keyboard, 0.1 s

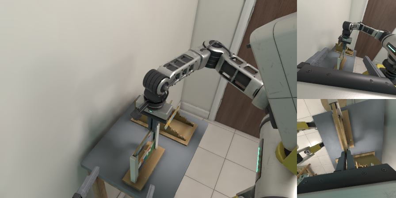R 35 650 522, 0 100 0, -88 0 48, 5. L -39 461 224, 26 23 94, 96 8 -28, 110. Base. Camera 1685, 2 70 71, 100 -3 0

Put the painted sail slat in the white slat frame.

R> f10 s1 x5
